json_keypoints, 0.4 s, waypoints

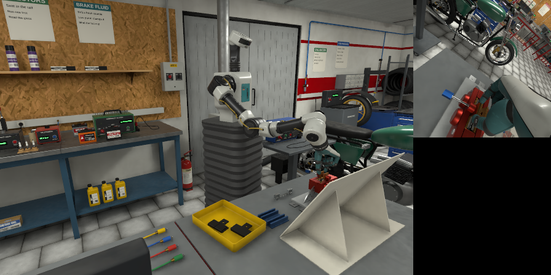R 597 -176 128, -2 1 -100, 29 96 0, 14, tips 15 27 124, 15 67 125, 7 45 62, -10 43 56, -22 42 51. Base. Camera 892 -1188 533, -68 69 -25, 72 69 -3
{"arm": {"points": [599.2, -177.2, 247.6, 592.3, -192.6, 127.6, 602.1, -160.1, 127.7], "thumb": [15.4, 27.2, 124.4], "index": [15.0, 67.2, 125.2], "middle": [6.8, 45.1, 62.3], "ring": [-10.3, 43.0, 56.0], "little": [-22.2, 41.6, 50.7]}, "base": [0.0, 0.0, 0.000]}

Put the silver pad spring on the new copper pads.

{"arm": {"points": [563.7, -212.8, 271.1, 555.6, -232.2, 151.0, 567.9, -191.8, 151.1], "thumb": [14.8, 21.5, 124.4], "index": [15.0, 73.2, 125.1], "middle": [5.8, 43.6, 71.6], "ring": [-10.3, 42.3, 61.9], "little": [-21.0, 39.2, 57.6]}}
